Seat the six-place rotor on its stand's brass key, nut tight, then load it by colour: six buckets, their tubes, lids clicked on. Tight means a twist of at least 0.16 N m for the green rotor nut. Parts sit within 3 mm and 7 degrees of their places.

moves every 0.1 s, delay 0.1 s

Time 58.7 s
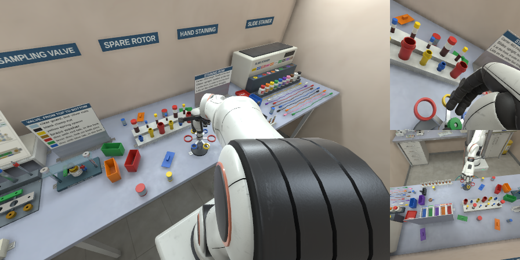C545 R504640388500600500480500598033t522540677i534593678m509595678r486557594l470555584e518532263 E468545

hold
hold
hold
R500501499
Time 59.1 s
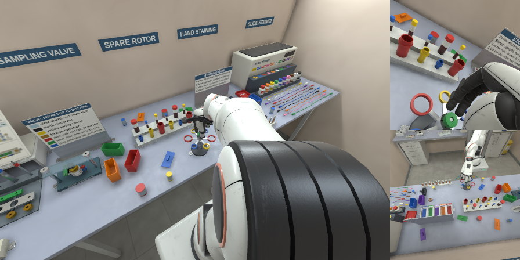C545 R507640387500600500481500598032t522540677i534593678m509594678r486557594l470555584e517532262 E468545

R500502499
hold
hold
hold
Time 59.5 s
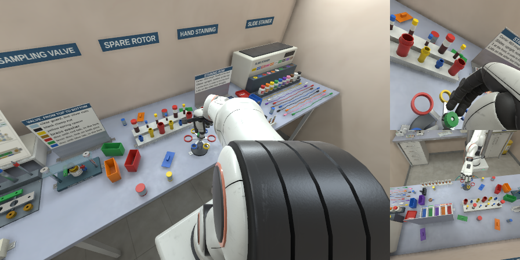C545 R507641387500600500480500598032t522540677i534593678m509594678r486557594l470555584e517532262 E468545

Rt500504500i500496500m500495500
hold
Rt500504500i500496500m500495500
Rt500504500i500496500m500495500
Rt500504500i500496500m500495500
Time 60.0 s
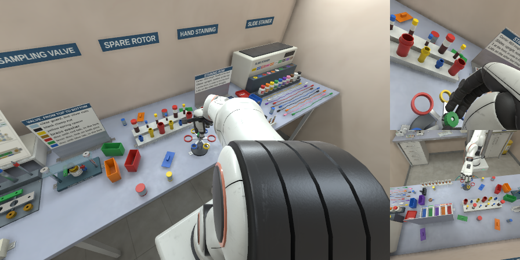C545 R507641387500600500480500598024t522544677i534589678m509588678r486557594l470555584e517532262 E468545

Rt499499500i500496500m500501500
Rt500506498i499498499m500497498r500500499
Rt501518494i498493497m500492496r500501496l500501497
Rt502523493i498491497m500489496r500500496l501500496
Rt502521494r500500496l501501496
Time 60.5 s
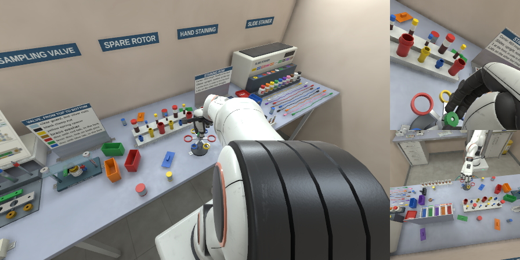C545 R507641387500600500480500598020t521546676i533587678m509587678r486557593l470556584e517532262 E468545

R500499500500503500500t502520494m499489496r500500496l501501496
R500500500499510500500r500500496
R500500500499514500500t502521493i499491497m499488495r499501496l500501497
R500500499500515500500t503523493i498490497r499501496l500501497
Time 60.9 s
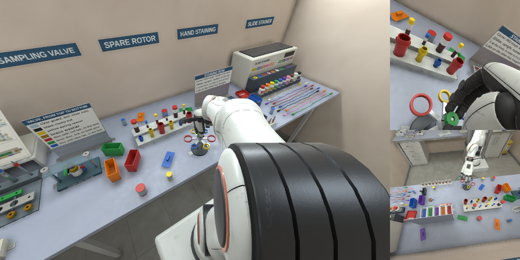C545 R507641387500600500487500599019t521547676i533586678m509587678r486557587l470557578e518532262 E468545

R500500499500516500500t503526491i498488496m500486494r500501496l500501497
R500500500499516500500t504528490i498487496m499484493r500501496l500501497
R500500500499515499500l500501497
R500500500499516499500t504525491i498489496m499485493r499502498
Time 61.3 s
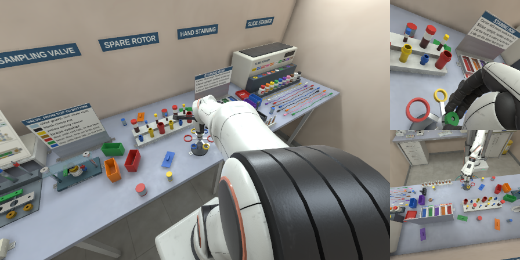C545 R506641387499600500510500599018t521547676i534586678m509588678r486558582l469558575e519532261 E468545

R500500500499521500500t504519494i498492497m500488495r499502498l500501498
R500500500499525500500
R500500500500528499500t504522493i498490497m500487494r500502499
R500500500499532499500t504525491i497488496m500485493
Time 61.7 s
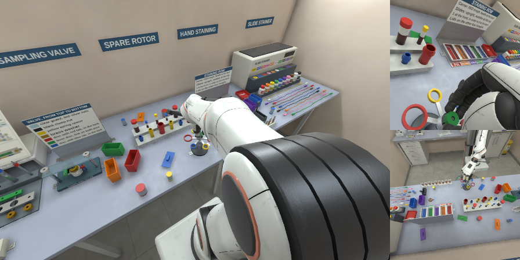C545 R506641387499600500539500592018t521547676i534586678m508587678r486560580l469560572e520532264 E468545

R500500500499536500500t504528490i497487496m499484493
R500500501499539500500
R500500500498539499500
R500500501498538500500i498487495
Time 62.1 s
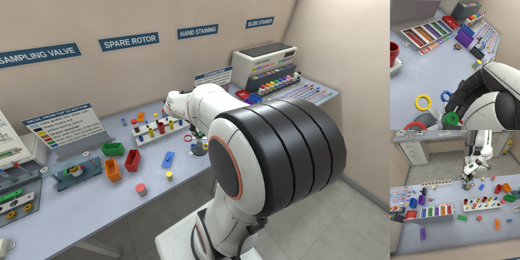C545 R506641387499600501581500559018t521547676i533586678m508587678r486561579l469560572e517531277 E468545

R500500500498538500500
R500500499498538500500
R501500499499538501500t507525491i497490496m500485493
R501500499499539501500t507522492i498491497m500485493
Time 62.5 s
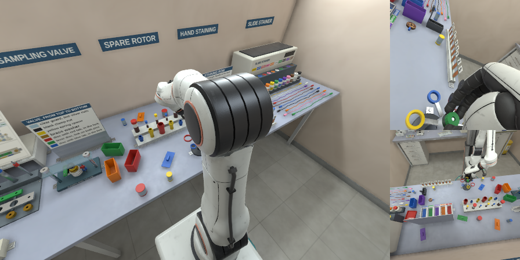C545 R506641388501600501600499505017t519548676i534585677m508588678r486561579l469560572e510533294 E468545

R500500499499537501500t509519494i498493498m500487494
R500500499499530501500t510522493i498492497m499485493
R500500499499521501500t511524492i497490497m499484493
R500500499499511501500t512527491i497488496m499482492
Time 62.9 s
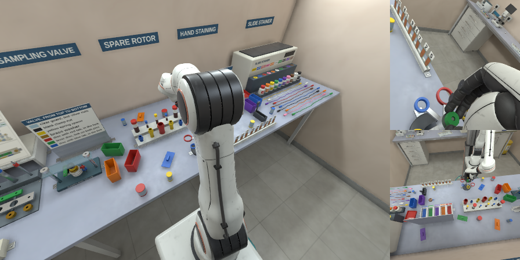C545 R506641388501600501589500454017t517548675i534585677m509588678r486561579l469560572e506538308 E468545

hold
Rt513527491
Rt507527490
R499500497500502501500
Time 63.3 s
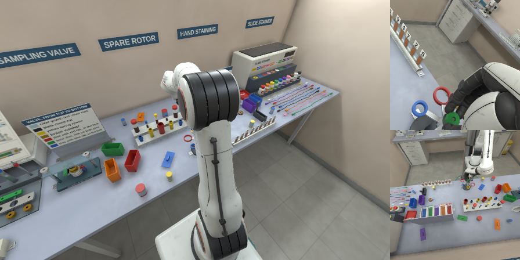C545 R506641388500600500584500446017t523548676i534585677m508588678r486561579l469560572e506539311 E468545

R499500497500508501500
R499500497500514501500
R499500497500517501500
R499500497500517501500
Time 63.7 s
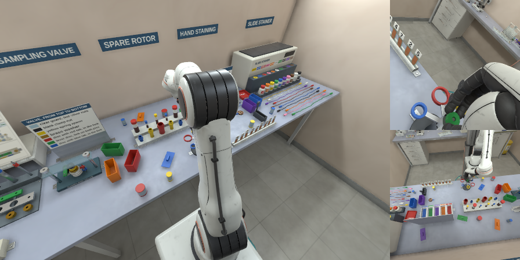C545 R506641388501600500578500437017t522548676i534584677m508589679r486561579l469560572e506540313 E468545

R499500497500510501500
hold
R499500497500501501500
Rt501525491m500480491
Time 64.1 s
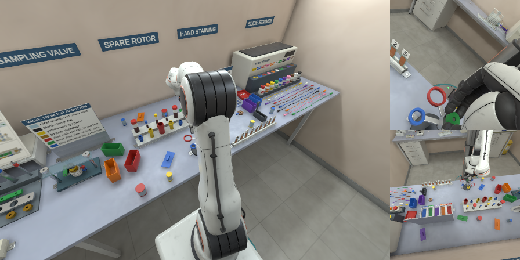C545 R507641388501600500567499426016t526549676i533584677m508589679r486561579l469560572e506541316 E468545

R498499497500502501500
R498499497500508501500t499525491
R498499497500514501500
R498499498500517501500
